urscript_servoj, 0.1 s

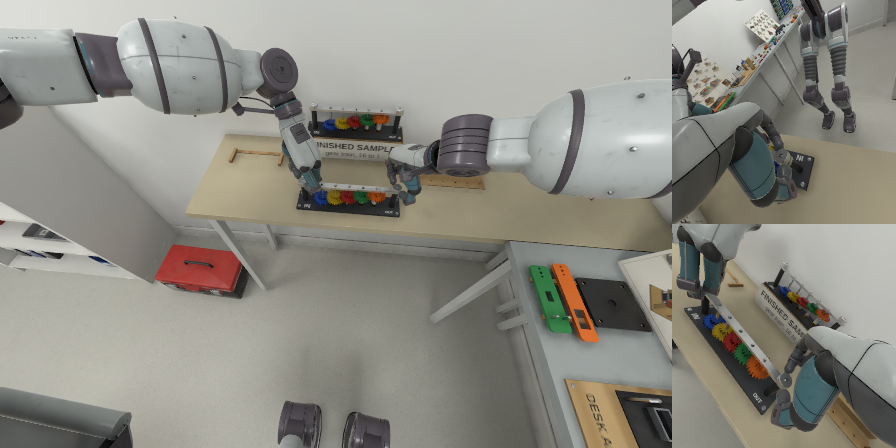R joints 124 47 -117 122 46 -51 69, 652 -85 75, -1 -2 -100, 90 43 -2, 19, tips 24 30 133, 26 83 136, 9 56 86. L joints 118 45 -107 95 126 -73 -95, 637 160 75, 0 2 -100, 70 72 2, 17, tips 24 -32 133, 26 -82 135, 9 -55 82. Torso joints 437. Base. Camera 205 10 577, 53 8 -84, 15 -99 0
servoj([2.1610, 0.8187, -2.0353, 2.1288, 0.7998, -0.8832, 1.1979]) # right
rq_move(215) # right
set_thumb([0.024, 0.030, 0.133]) # right
set_index([0.026, 0.083, 0.136]) # right
set_middle([0.009, 0.056, 0.086]) # right
servoj([2.0510, 0.7865, -1.8700, 1.6594, 2.2064, -1.2776, -1.6604]) # left
rq_move(219) # left
set_thumb([0.024, -0.032, 0.133]) # left
set_index([0.026, -0.082, 0.135]) # left
set_middle([0.009, -0.055, 0.082]) # left
set_torso([0.437])
set_base([0.000, 0.000, 0.0000])

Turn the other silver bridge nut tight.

servoj([2.2391, 0.8293, -2.1271, 2.0745, 0.9957, -0.6168, 0.8059]) # right
rq_move(222) # right
set_thumb([0.024, 0.033, 0.133]) # right
set_middle([0.009, 0.054, 0.092]) # right
servoj([2.0596, 0.8673, -1.8771, 1.7346, 2.1892, -1.0860, -1.4304]) # left
rq_move(222) # left
set_thumb([0.024, -0.033, 0.133]) # left
set_index([0.026, -0.083, 0.135]) # left
set_middle([0.009, -0.055, 0.088]) # left
set_base([0.000, 0.000, 0.0001])
